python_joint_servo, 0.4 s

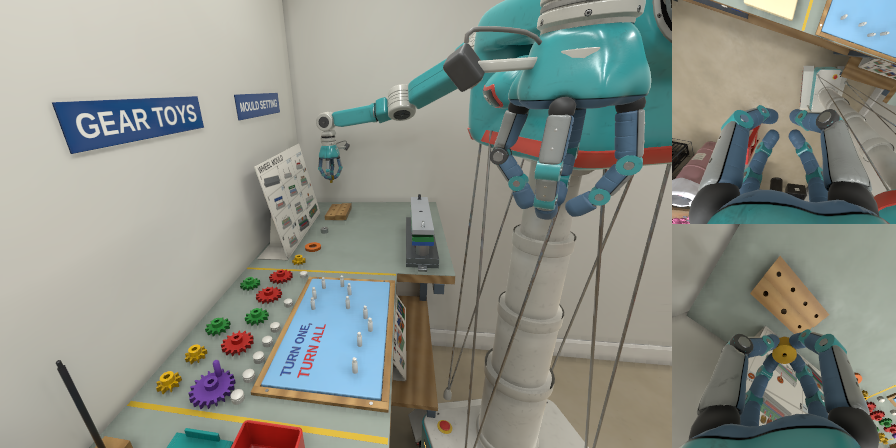R joints 37 53 -17 39 56 -83 -96, 469 -628 163, 0 0 -100, 26 97 0, 20, tips 0 -16 123, 17 0 122, 0 17 123, -16 0 123. L joints 24 96 -19 128 -82 89 -1, 314 413 381, 0 0 -100, 72 -70 0, 21, tips 0 18 123, 18 0 123, 0 -17 123, -17 0 123. Torso joints 635. Base. Camera 510 667 477, -3 -93 -37, -100 6 -7
right.servo_j([0.653, 0.922, -0.294, 0.682, 0.975, -1.450, -1.677])
right.gripper.move(0.020)
right.move_thumb(0.000, -0.016, 0.123)
right.move_index(0.017, 0.000, 0.122)
right.move_middle(0.000, 0.017, 0.123)
right.move_ring(-0.016, 0.000, 0.123)
left.servo_j([0.426, 1.680, -0.333, 2.238, -1.429, 1.549, -0.023])
left.gripper.move(0.021)
left.move_thumb(0.000, 0.018, 0.123)
left.move_index(0.018, 0.000, 0.123)
left.move_middle(0.000, -0.017, 0.123)
left.move_ring(-0.017, 0.000, 0.123)
torso.move(0.635)
base.move(0.000, 0.000, 0.000)

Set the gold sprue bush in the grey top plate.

right.servo_j([0.511, 0.956, -0.257, 0.949, 0.996, -1.504, -1.513])
right.gripper.move(0.005)
right.move_thumb(0.000, 0.000, 0.114)
right.move_index(-0.003, 0.000, 0.111)
right.move_middle(0.000, -0.007, 0.108)
right.move_ring(0.007, 0.000, 0.109)
left.servo_j([0.423, 1.684, -0.330, 2.239, -1.426, 1.546, -0.024])
left.gripper.move(0.022)
left.move_thumb(0.000, 0.018, 0.122)
left.move_middle(0.000, -0.017, 0.122)
left.move_ring(-0.018, 0.000, 0.123)
base.move(0.000, 0.000, 0.001)
